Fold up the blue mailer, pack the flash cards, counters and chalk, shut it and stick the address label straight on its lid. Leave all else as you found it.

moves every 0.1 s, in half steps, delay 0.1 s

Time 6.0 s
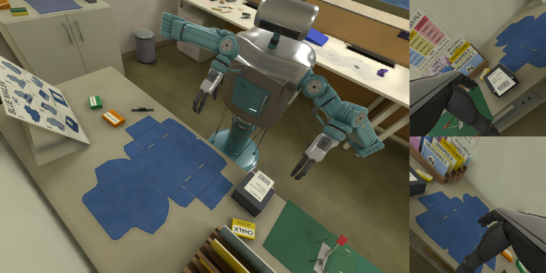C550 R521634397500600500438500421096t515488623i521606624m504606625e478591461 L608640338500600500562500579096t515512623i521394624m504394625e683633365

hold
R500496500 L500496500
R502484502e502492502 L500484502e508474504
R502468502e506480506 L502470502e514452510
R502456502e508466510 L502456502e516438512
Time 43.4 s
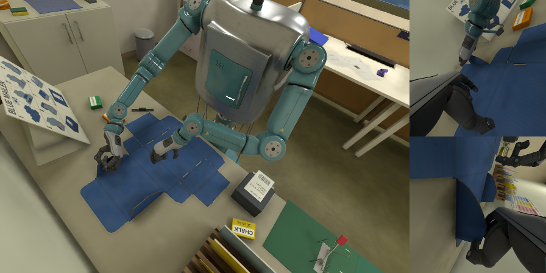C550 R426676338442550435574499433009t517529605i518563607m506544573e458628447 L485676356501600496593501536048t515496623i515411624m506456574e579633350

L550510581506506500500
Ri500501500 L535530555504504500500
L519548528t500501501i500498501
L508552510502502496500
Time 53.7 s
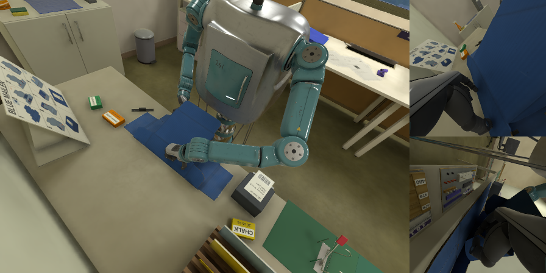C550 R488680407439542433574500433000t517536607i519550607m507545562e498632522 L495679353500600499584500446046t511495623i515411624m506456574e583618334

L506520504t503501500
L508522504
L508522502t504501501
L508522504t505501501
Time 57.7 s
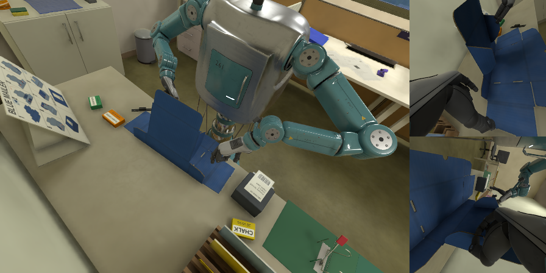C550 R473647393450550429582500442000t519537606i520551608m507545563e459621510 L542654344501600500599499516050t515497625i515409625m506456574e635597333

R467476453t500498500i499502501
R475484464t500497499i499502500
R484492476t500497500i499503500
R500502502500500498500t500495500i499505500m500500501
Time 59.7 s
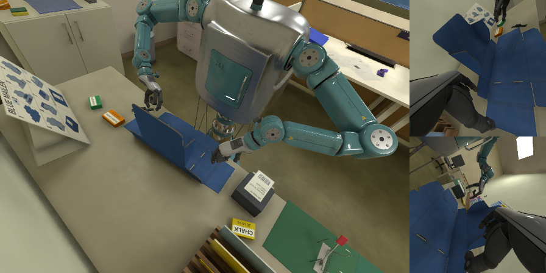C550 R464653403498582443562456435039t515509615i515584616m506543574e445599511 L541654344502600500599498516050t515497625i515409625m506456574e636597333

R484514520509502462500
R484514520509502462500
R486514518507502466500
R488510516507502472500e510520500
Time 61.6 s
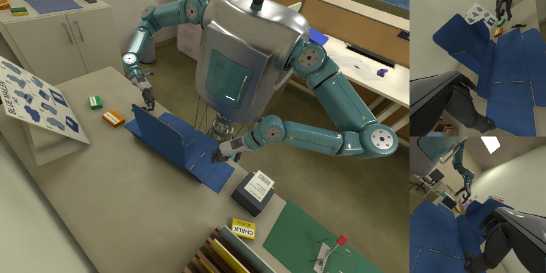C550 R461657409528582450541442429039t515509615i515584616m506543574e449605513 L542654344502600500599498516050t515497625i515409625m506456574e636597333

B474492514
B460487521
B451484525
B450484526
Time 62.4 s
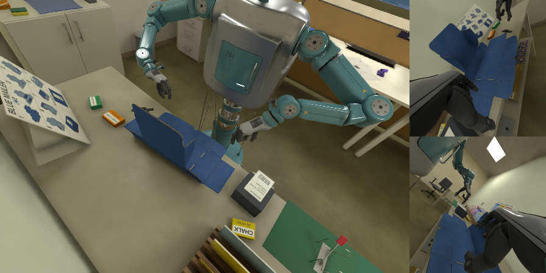C550 R477657428533582453548442434039t515509615i515584616m506543574e453605529 L564654372501600500596499527050t515497625i515409625m506456574e658597370

hold
hold
hold
hold
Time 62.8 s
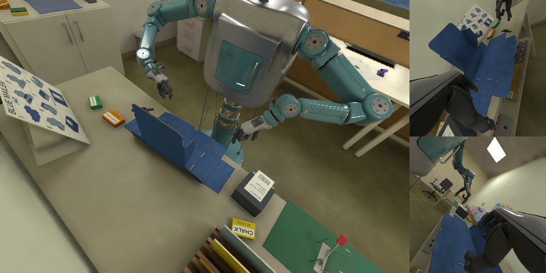C550 R477657427534582453548442434039t515509615i515584616m506543574e453605529 L564655372502600501596498527050t515497625i515409625m506456574e659597371

hold
R500502496502500502500t500500501i500501501 Lt500501500i500501500
R500502486508504508500t500496506i500506509 L494504506498498504500t500498498i500507491
R499504472514508514500t495490509i500512509 L486506512498498508500t500493493i500512483
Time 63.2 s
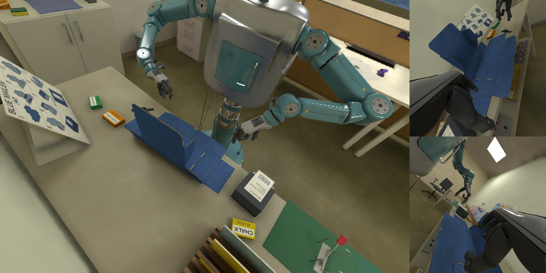C550 R477657428533582453549443434039t515509615i515584616m506543574e453605529 L564654372502600501596498527050t515497625i515409625m506456574e659597371

R499508462518512520500t498490508i500508507 L484510514498498508500t500489484i501511483
R499508456520514524500t500493504i500506502 L484508514496498508500t500489484i500502492
R497506456520514524500t505495501 L484508514496498508500t499497491i500501497
R497506456520514524500t502497500e473480443 L484508514496498508500t500500498
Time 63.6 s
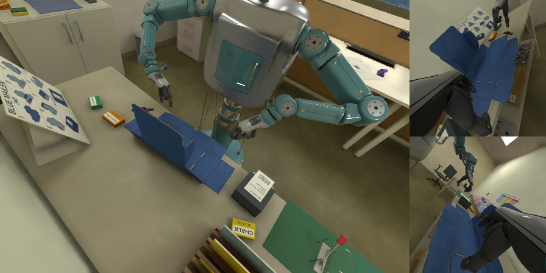C550 R476660421519591463550458424055t513499624i515596625m506543574e449602522 L561656375496600499596504529032t516486612i516422608m506456574e658600372

R499508456520514524500e481496440 L482510514496498510500t500498501i501504498m500500499
R497508452521514526500 L480510516496498510500t501498499i500499500m500501500
R497510450523514526500 L480510516496496510500t500495498i500503499m500500499
R497510444523516526500 L480510518496496512500t500501499i500499500m500500501
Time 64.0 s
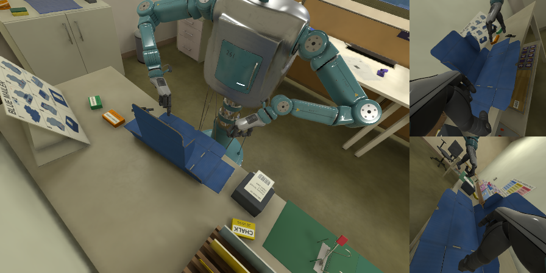C550 R475661412500597476548479415059t515496624i515597626m506543574e445602510 L557658378490599496595511530030t516484610i516423607m506456574e657605374

R511516430518510522500 L480510518496496512500t500501500i500502500
R528522415512502518500 L480512518496498512500t500501498i500499500
R540528409506494510500 L478512516496498510500
R544530411502490504500 L478512516496496510500t500499499
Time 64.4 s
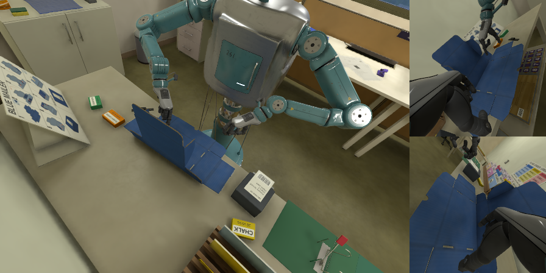C550 R477665398483598490544498410059t515496624i515597626m506543574e448611490 L552660381481598493593520532029t516484608i516424607m506456575e655611376

R538538415500488502500 L480512518496496512500
R526548417500490500500 L480512518496496512500
R517558434500492500500 L480512518496498512500
R509564456t500498500i500502500 L478510518496498510500
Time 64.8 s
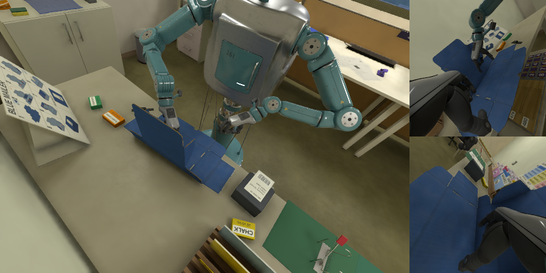C550 R484673380482598490550501414059t515496624i515597626m506543574e456616471 L548663385474596489590528534029t516483607i516423607m506456575e654618381

R502558480 L478510518496498510500
R498548496500500502500t500499500 L480512518496496510500
R504528500502500502500 L482512516496496510500
R512516496 L482510516496498510500
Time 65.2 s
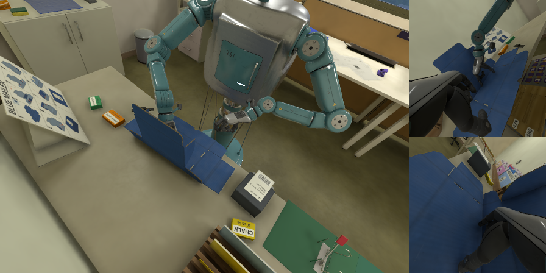C550 R486685373482598490552501415063t515494624i514600625m506543574e462620465 L543665389467593486587536535029t516483607i516423607m506456575e652625386

R524514488i502499500e514502480 L482510512496498510500
R534514483e519502474 L484510512496498508500e492518520
R532514485t503502501i504499500 L484510512498498508500e490518520
R526514489t503503501 L482508514498498508500e490520522
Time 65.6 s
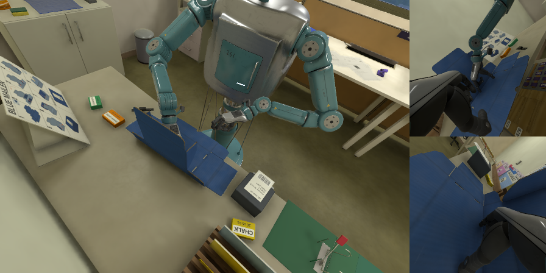C550 R490685370482598489552500415064t513493624i513600625m506543574e464620461 L539667392461590483583543535029t516483607i516423607m506456575e650630391

R516514496i505499501 L488506508498498506500e494514518
Rt503504501 Le498506508
Rt502505501i504498501
Rt503505501
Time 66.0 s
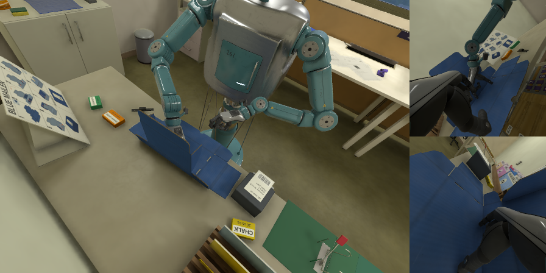C550 R493685368482598489552500415064t515492624i514600625m506543574e467621459 L537668394457588481581547535029t516483607i516423607m506456575e649633395

Ri504497501
Rt503505501
Rt502506501
Rt502506501i503496502 L498500498
Ri503495502
Rt502506501
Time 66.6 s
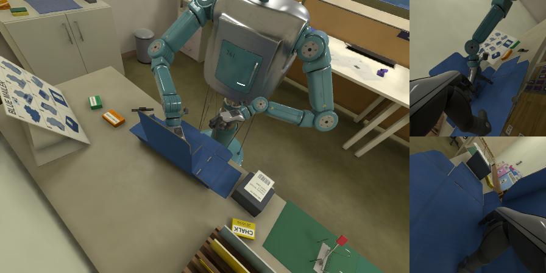C550 R493685368482598489552500415064t515493624i516601625m506543574e467621459 L537668394457588481581547535029t516483607i516423607m506456575e649633395

Ri503494502
Rt502506502
L500512500
R498518506504500502500i502495502 L502540502500498500500
R498522508t502505501 L502568504
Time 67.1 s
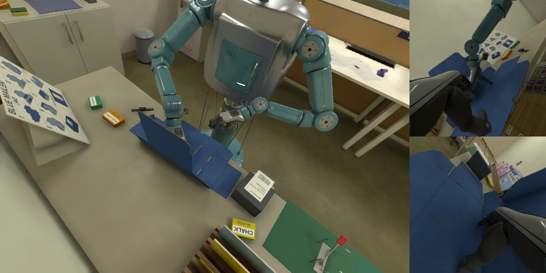C550 R493685368482598490552501415063t515494624i516600626m506543574e467621459 L537669394457588481581547535029t516483607i516423607m506456575e649633395

R498524510506500502500t501504501i501498501 L500580502e495518532
R496526510t500505501i500497501m500500499 L496578494e489518526
Rt500509502i500493502m500500497 L490564484e482516516
R496526508506500502500t501511502i500490502 L483546474e478514504
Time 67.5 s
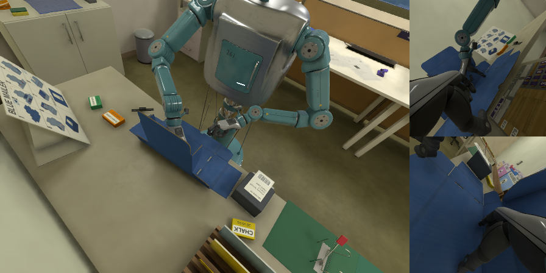C550 R494685368481598490552501415063t515494625i515600625m506543574e467621459 L537684394457588481581547536029t516483607i516423607m506456575e648637401

Rm500500497 L477522464e476508486
Rt501512502i501488503m500500497 L475498464e480500476
Ri502489503m500500497 L484474476500498500500e489492472
Rt502510501i502491502m500500497 L490456488502494500500e496490476
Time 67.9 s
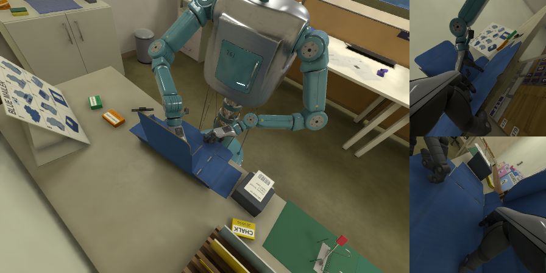C550 R494685369481598490552501415062t513495625i513600625m506543571e467621459 L533689388457588481581547536029t516483607i516423607m506456575e643639400

Rt502511502i502490503m500500497 L488444484502486498500
Rt502512502i502489502m500500497 L480442476504478496500
Rt502512502i502492502m500500497 L473448469508472496500t499499498
Rt504511502m500500497 L469458463510470498500t499498498
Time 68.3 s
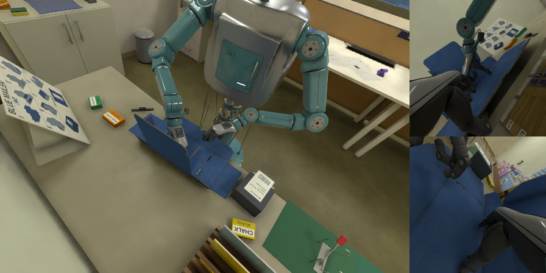C550 R494684368480598490552502415062t511494624i512598626m506543567e467620458 L531680385460589479577545544031t516485608i516423607m506456575e641638396

Rt505508502i504493502 L469468461508470498500
Rt505506502i504494502m500501498 L473478463506468500500t500499500
L475488462506468502500t501496500i500504500m500500499
Ri504495502m500501500 L475496460504468504500t502493499i501507499m500500497e452518515
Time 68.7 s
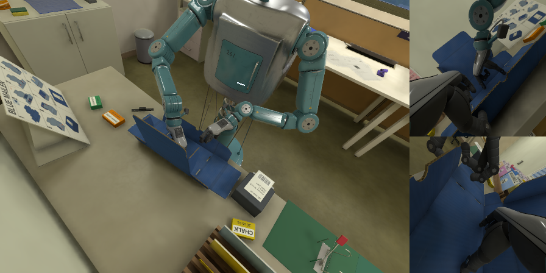C550 R493685368481598490552501415062t510495624i512599625m506544564e467620459 L526673378466591476566541562030t515485607i516423607m506456575e632642398

Rt505507501i504493502 L475502458504470504500t501489497i501510497
Rt505510502i504489503 L477510460504472504500t502490498i501506498m500500497
Rt505514502i504486503 L481518464504476504500t501494499i500500499m500500497
Rt505512502i504487503m500500499 L487522470506482502500t501500501i499495502m500500497
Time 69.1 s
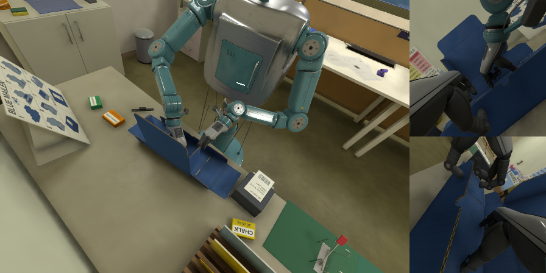C550 R493685368481598490552501415062t511496625i512600625m506545564e467621459 L522674370469591473551540576022t515481606i517432605m506456572e622645401

Ri504488503 L492520478506490500500m500500497
Rt504509502i503490503 L494518484506494498500t501497499i500501501
Rt504507501i503492502 L496520488506496498500t500495499i500504500
Rt504506501 L496520486506496500500i500505499
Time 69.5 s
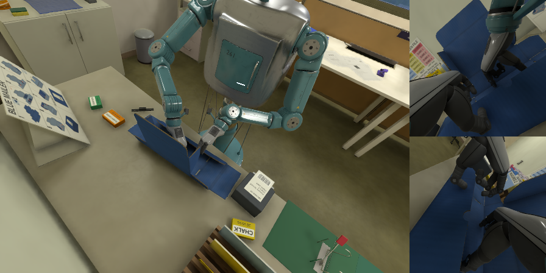C550 R493685368481598490552501415060t511497625i512599625m506545563e467621458 L520677366471592474544537582023t516480606i517428607m506456568e618646402

Rt505507501i504492502 L496520484506496500500t501495500i501505499
Rt505506502i504494502 L496520484506496498500t501494500i501504499m500500499
Rt505505502i504495502 Lt501494500i500504499
Rt505504501i504497501 Lt501494501i500504499m500500498
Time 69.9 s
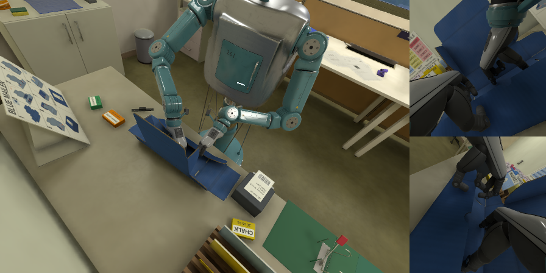C550 R493685368480598490552502414058t510497625i511596626m506545563e467620458 L519679365472593478542533585015t516475603i518434606m506456568e616646402

Rt505505501i504495502 Lt501494501i500504499
Rt505510501i504490502 Lt502494501i501504499
Lt501501503i499496503m500500504
Rt505508501i504490502 Lm500500506
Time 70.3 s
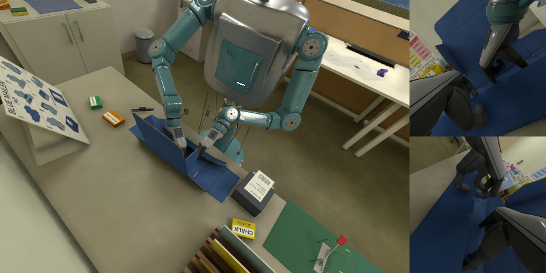C550 R493685368480597490552502414057t510499625i511598626m506545563e467620458 L519680365473594478542532585009t516471602i518438605m506456566e616646402

Rt505504501i504492502 Lt502503504i499494503m500500506
Rt505501501i504495502 L498506496500502500500t501507505i499495500m500500505
Rt505500500i504497501m500500501 L500500500496506502500t502507506
Rt505498500i504498501m500500502 L502494506494510502500t502510505i500496499
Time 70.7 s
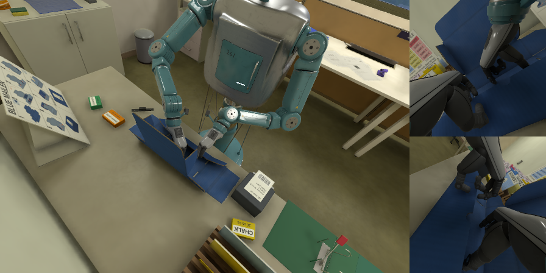C550 R493685368480597490552501414056t510499625i511597626m506545563e467620458 L519680365472593478542533585013t516472604i517432608m506456572e616646402

Rt505499500m500499503 L504490510494512502500t500515504i499492500
L504484514494514504500t498515502
Rt505499501i504500501m500500503 L508482520494518506500t497512501
Rt505498500i504501500 L511480526494522504500t500505499
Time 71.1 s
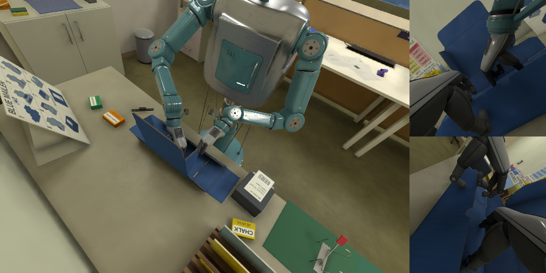C550 R493685368480598490552502414056t510498625i511596626m506544565e467621458 L520676366468592476548537579031t516486609i516425608m506456574e621645401

R498526512m500500503 L513484530496524502500t500499499e540486481
Rt505501500i504497501 L513488530498524502500t501496498e538484479
Rt505503501i504495502m500500499 L515494530500524500500t500495498e536482481
Rt505501501i504497502m500500497 L517502536500524500500t500496498e536484485
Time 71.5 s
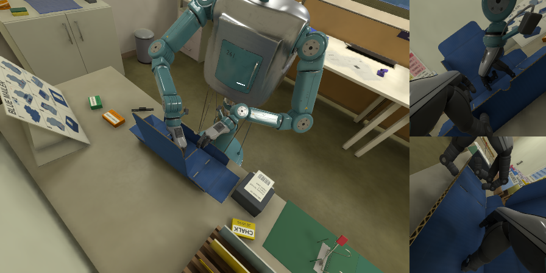C550 R493685368481598489552501415057t510498625i511598625m506544568e467621459 L522673373462590479559541569035t516489608i516423608m506456574e629643398

Rt505500501i504498501m500500498 L523510544500522500500t500497499
L523500540500518500500t500498499
Rt505502501i504497501 L512464522500510500500
Rt505505501i504494502m500500499 L502430506
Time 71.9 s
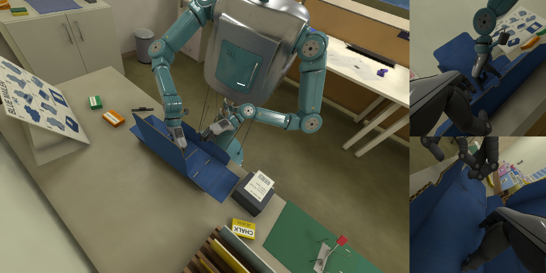C550 R493685368480598490552501415057t510498625i511596626m506544566e467621458 L527673381459590485569541559030t516484607i516423608m506456574e636640396

Rt505508501i504492502m500501498 L498420498
Rt505509502i504491502 L498434498e489488472
Ri504491502m500501498 L500466498
Rt505506501i504492502
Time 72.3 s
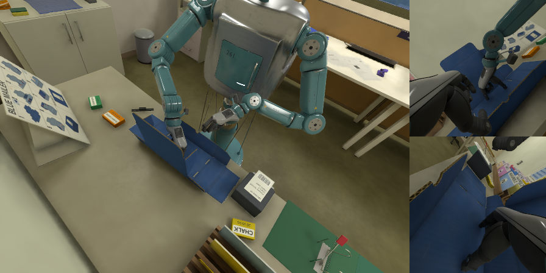C550 R493685368481598490552501415057t510499625i511597626m506545565e467621459 L527658382459590485570542558029t516483607i516423608m506456574e635637391

Rt505505501i504494502
Rt505504501m500500499 L498500498
Ri504495502 Lt500500501i500499501
Rt505503501 Lt501503506i500495508m500500508
Lt502511514i501484516m499491529
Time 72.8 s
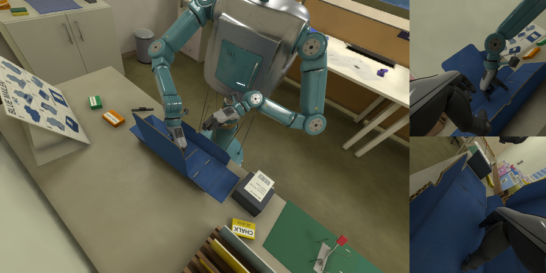C550 R493685368481598490552501415057t510499625i511597626m506545563e467620458 L527657382459590485570541558029t516483607i516423608m506456574e635637390

Lt500521516i502476515m498463547
Lt496525510i504481509m498440542
Lt499517504i502488501m499445523
Lt499508500i503496499m500471504
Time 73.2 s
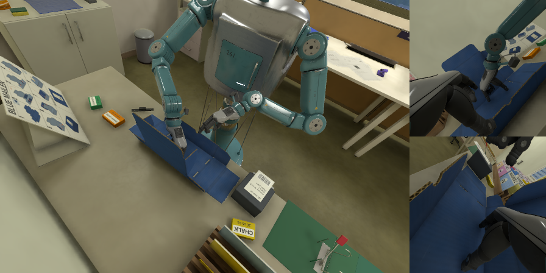C550 R493685368481598490552501415057t510499625i511596626m506545563e467620458 L527657382459590485570541558075t516503624i518398625m505427621e635637390

Lt500503499m500488499
hold
R498524510t505509501i504491502 L498502498500498498500t500495501i501503500m500504500
R500520510504500500500t505516501i504483502m500500501 L494506500500492492500t500489501i501508500m500512500
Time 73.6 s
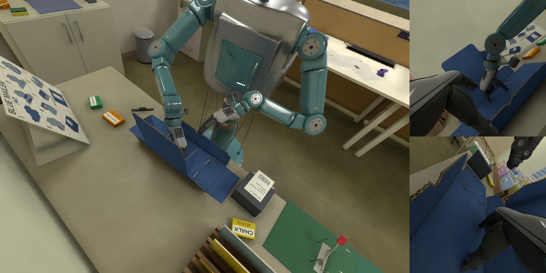C550 R493685368481598490552501415057t510499625i511596626m506545563e467620458 L527657382459590485570541558096t515511623i520398625m504395625e635637390

R500514508504500498500t505519501i504482502 L492510500498486486500t500484501i501508500m500512500
R500512508502500498500i504484502m501500500 L492510500498484484500t500487500i500506499m500512500
R498512508m500500499 L492512500498482484500t500488500i500507499m500512500
R498510506502500498500i502494500 L490512502498482484500t500488500i500510499m500512500
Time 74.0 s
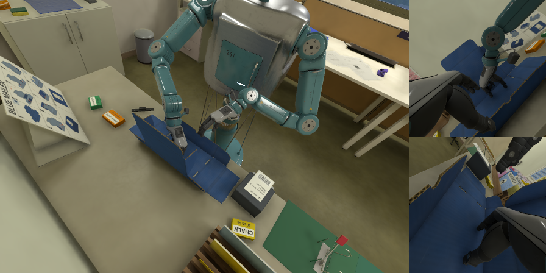C550 R494684368481598489552500415040t512509626i513583628m506545564e467620459 L526658382468593481568537563075t515497624i521407626m504407625e629640393

R498506506502500498500t503507500 L492508502498486486500t500486500i500510500m500512500
R498504504500500498500t503506500i501498499 L496504500t500488500i500512500m500512500
R500502502t503505500i501499499 Lt500490500i500512500m500512500
R502498500500500498500i501501499 Lt500491500i500512500m500511500
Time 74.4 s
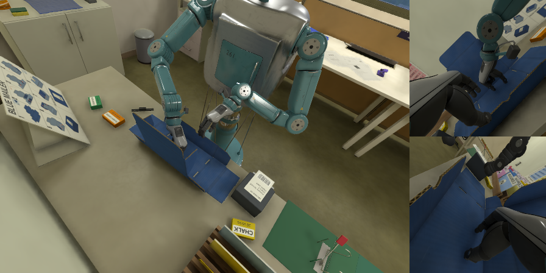C550 R494684368482598489552500415030t513515626i515575629m506545562e466621459 L525660382478595477565532569047t515482624i521419626m504422625e621643396

R500484502500502498500t502502500i501503499m500500501 Lt500498500i500505500m500505500
R492456510500508500500t501493500i500511499m500500503 Lt500498500i500505500m500503500
R485434526502514502500t500483499i499518498m500497506 Li500502500
R479430556502514502500t500479498i499521497m500499510 Lt500493499i500505499m500503499
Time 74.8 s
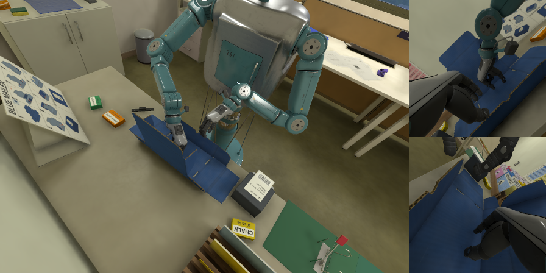C550 R493679369483598489550499414027t516517626i516573629m506545563e464620460 L525660382478595477565532569031t515476624i521429625m504431625e621643396

R474438581500516500500 Lt500498500i500502500m500501500
R460450591500524498500i499515497m500501506 Lt500494499i500505499m500503499
R450460589500530496500t500503499i500510497 Lt500501500i500500501m500499500
R444468579498532492500t500505500i500502498 Li500499500
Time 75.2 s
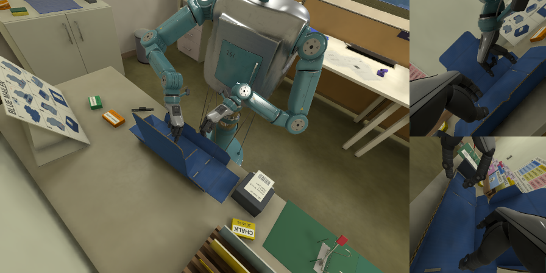C550 R487666384481598492538500408055t515497624i515590628m506544573e455617474 L525660382478595477565532569024t515472624i521433625m504433625e621643396

R445474563496532486500t500506500i500497498
R451482541494532480500t500505497 Li500499500
R456488523492530476500t500505497i500498497
R458490517489528474500t500510496i500497500m500500499e489484548
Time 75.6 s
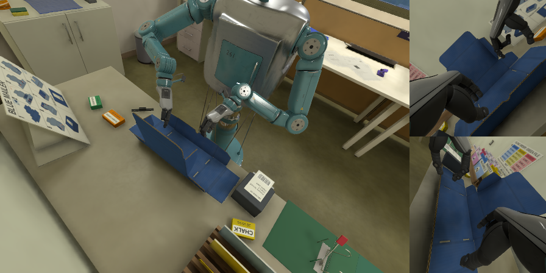C550 R477660397488599492515494401048t516503624i515590626m506544574e450614491 L525660382478595477565532569026t515473624i521433625m504432625e621643396

R458490515487528474500t500501498i500498496m500499500
R460490515487528474500t500503502i500494500m500500499
R462492515489526474500t500494502i500501498m500500501
R464492515492524478500t498498500i500501498
